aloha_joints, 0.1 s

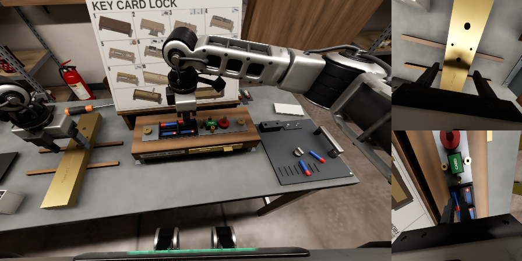R joints 79 10 -83 89 -101 95 -19, 423 20 116, 0 0 -100, -99 -11 0, 13. L joints 83 79 -100 110 -97 75 38, 369 380 57, 0 0 -100, 10 -99 0, 80. Torso joints 391. Base. Head -1 53. Camera 114 -2 467, 60 -1 -80, -2 -100 0
[1.448, 1.381, -1.742, 1.926, -1.697, 1.310, 0.668, 0.73, 1.383, 0.181, -1.444, 1.556, -1.761, 1.657, -0.326, 0.11, 0.391, 0.000, 0.000, 0.000, -0.022, 0.922]

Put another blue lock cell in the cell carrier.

[1.448, 1.381, -1.742, 1.926, -1.697, 1.310, 0.668, 0.73, 1.374, 0.182, -1.451, 1.556, -1.769, 1.648, -0.326, 0.00, 0.391, 0.000, 0.000, 0.000, -0.023, 0.922]
